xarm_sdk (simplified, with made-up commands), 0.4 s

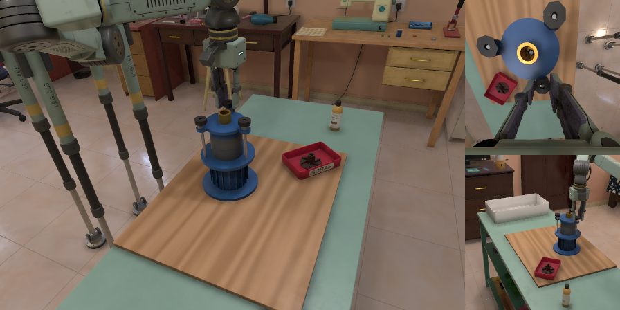R 608 101 230, 0 0 -100, -98 -18 0, 27. Base. Camera 1096 -421 572, -56 59 -58, 76 65 -6
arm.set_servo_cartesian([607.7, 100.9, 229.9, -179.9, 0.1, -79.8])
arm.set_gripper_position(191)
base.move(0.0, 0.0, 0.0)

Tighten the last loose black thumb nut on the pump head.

arm.set_servo_cartesian([606.9, 101.6, 229.9, -179.9, 0.1, -79.8])
arm.set_gripper_position(263)
base.move(0.0, -0.2, 0.0)
